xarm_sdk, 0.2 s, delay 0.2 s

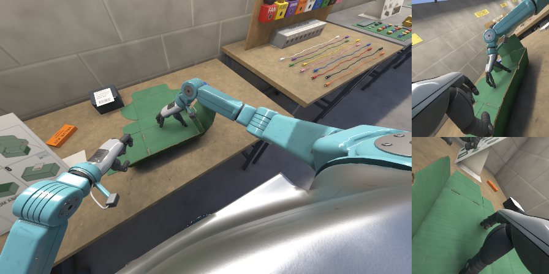R 586 -89 14, 2 2 -100, 47 88 3, 96, tips 14 -13 123, 21 104 125, 4 105 125. L 458 93 102, 33 -23 -91, -76 52 -40, 28, tips 16 -17 108, 16 -76 109, 6 -43 74. Base. Head -28 56. Camera 148 -34 523, 49 -26 -83, -47 -88 0
right.set_servo_cartesian([585.5, -88.9, 14.5, 178.2, 0.5, 152.1])
right.set_gripper_position(850)
right.move_thumb(14.4, -13.2, 122.6)
right.move_index(20.7, 104.3, 124.7)
right.move_middle(3.8, 105.1, 124.6)
left.set_servo_cartesian([458.4, 93.4, 102.3, -156.2, 0.0, -124.3])
left.set_gripper_position(246)
left.move_thumb(15.6, -17.0, 108.4)
left.move_index(15.9, -76.3, 108.7)
left.move_middle(6.1, -43.3, 73.6)
base.move(0.0, 0.0, 0.0)
head.move(-28.0, 56.1)

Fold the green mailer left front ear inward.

right.set_servo_cartesian([582.1, -90.2, 1.9, 180.1, -0.1, 152.3])
right.move_thumb(15.3, -11.5, 123.5)
right.move_index(20.8, 106.3, 124.5)
right.move_middle(4.7, 108.0, 125.6)
left.set_servo_cartesian([456.4, 99.1, 60.9, -156.0, 0.1, -124.6])
left.set_gripper_position(259)
left.move_thumb(15.9, -16.0, 106.5)
left.move_index(16.4, -78.0, 106.9)
left.move_middle(6.1, -43.6, 74.4)
base.move(0.1, 0.0, 0.0)
